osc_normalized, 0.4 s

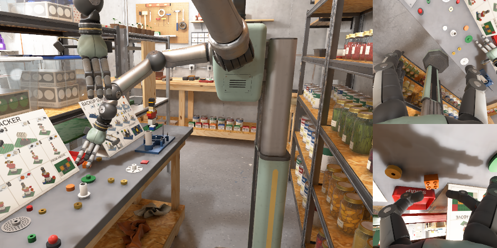R 676 51 43, 40 15 -90, -22 97 6, 42, tips 0 -31 129, 23 103 129, 0 29 131, -23 103 129. L 464 388 397, 0 -1 -100, 54 -84 0, 126, tips 0 76 145, 23 -74 147, 0 -74 147, -23 -74 147. Base. Camera 122 1145 502, 10 -96 -25, -99 -11 1

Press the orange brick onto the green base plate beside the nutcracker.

[-0.003, -0.010, -0.001, 0.000, 0.000, 0.000, 0.34, 0.000, 0.000, 0.000, 0.000, 0.000, 0.000, 0.000, 0.000, 0.000, 0.000, 0.000, 0.000, 0.000, 0.000, 0.000, 0.000, 0.000, 0.000, -1.00, 0.000, 0.000, 0.000, 0.000, 0.000, 0.000, 0.000, 0.000, 0.000, 0.000, 0.000, 0.000, 0.000, 0.000, 0.000]
